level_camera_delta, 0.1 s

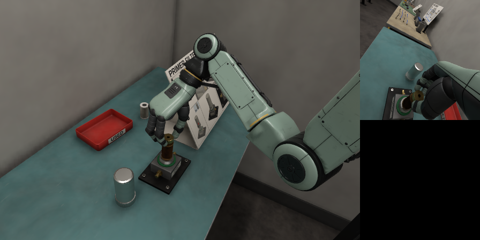R 8 486 524, 0 100 0, -83 0 -56, 23, tips 19 34 148, 31 76 150, 7 76 150, -14 51 67. Camera 636, 5 63 78, 100 -9 0

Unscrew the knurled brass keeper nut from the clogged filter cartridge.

R500500500500503500499t500501500i500501500m499501500r500500500
